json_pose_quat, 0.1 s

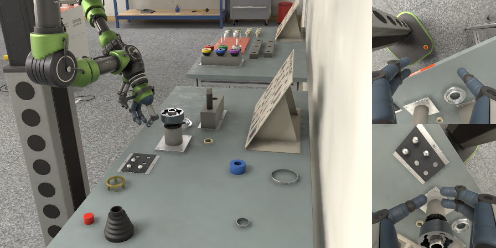R 232 -16 117, 0 0 -100, -72 69 0, 21, tips 0 -20 130, 12 18 131, -12 18 131. L 135 260 101, 0 0 -100, 65 76 0, 87, tips 0 53 145, 12 -51 147, -12 -51 147. Base. Camera 523 -1303 706, -11 91 -41, 99 9 -5
{"right": {"position": [0.232, -0.016, 0.117], "rotation": [0.000, -0.392, 0.920, 0.001], "gripper": 0.021, "thumb": [0.000, -0.020, 0.130], "index": [0.012, 0.018, 0.131], "middle": [-0.012, 0.018, 0.131]}, "left": {"position": [0.135, 0.260, 0.101], "rotation": [0.000, -0.346, -0.938, 0.001], "gripper": 0.087, "thumb": [0.000, 0.053, 0.145], "index": [0.012, -0.051, 0.147], "middle": [-0.012, -0.051, 0.147]}, "base": [0.000, 0.000, 0.000]}

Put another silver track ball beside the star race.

{"right": {"position": [0.204, -0.063, 0.068], "rotation": [-0.001, -0.392, 0.920, 0.001], "gripper": 0.022}, "left": {"index": [0.012, -0.052, 0.147], "middle": [-0.012, -0.052, 0.147]}}
